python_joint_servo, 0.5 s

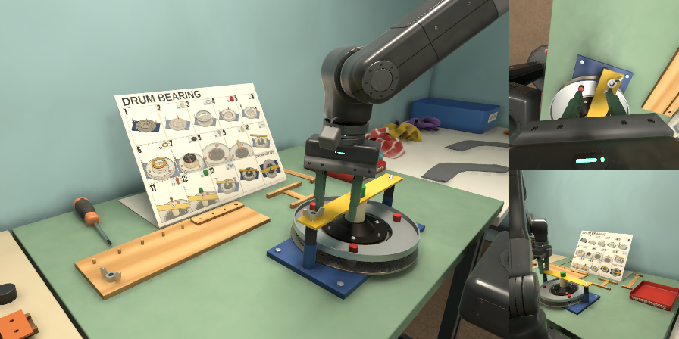R joints -51 25 103 0 52 119, 355 264 971, 0 0 -100, 93 37 0, 44. Torso joints 464. Base. Camera 76 754 1239, 65 -68 -34, -72 -70 2
arm.servo_j([-0.895, 0.432, 1.800, 0.001, 0.905, 2.081])
arm.gripper.move(0.044)
torso.move(0.464)
base.move(0.000, 0.000, 0.000)

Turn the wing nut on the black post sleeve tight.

arm.servo_j([-0.983, 0.455, 1.767, 0.002, 0.919, 2.168])
